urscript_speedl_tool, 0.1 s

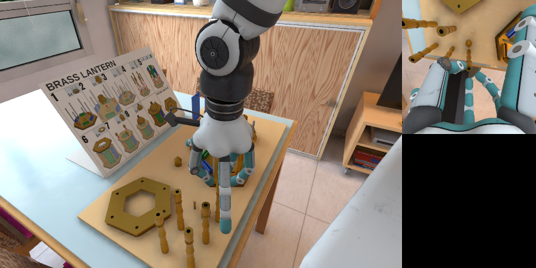R 35 333 321, 0 100 0, 96 0 29, 28, tips 0 -22 146, 111 -36 131, 13 17 146, -13 18 147, -112 -36 130. Camera 488, -1 58 82, 100 1 0

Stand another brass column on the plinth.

speedl(in_tool([-0.003, -0.006, 0.052, 0.00, 0.00, 0.00]), a=5)
rq_move(210)
set_thumb([0.000, 0.000, 0.000])
set_index([0.000, 0.000, 0.000])
set_middle([0.000, 0.000, 0.000])
set_ring([0.000, 0.000, 0.000])
set_little([0.000, 0.000, 0.000])
